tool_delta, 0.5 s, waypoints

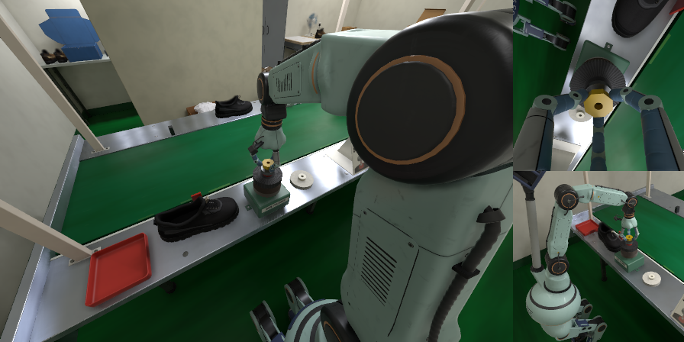R 41 403 443, -1 100 0, -40 -1 92, 36, tips 0 -26 146, 23 13 146, -22 13 146. Base. Camera 618, 0 70 71, 100 0 0

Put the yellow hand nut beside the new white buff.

R500501499500500381485t500514495i483490492m519490491 B500500500
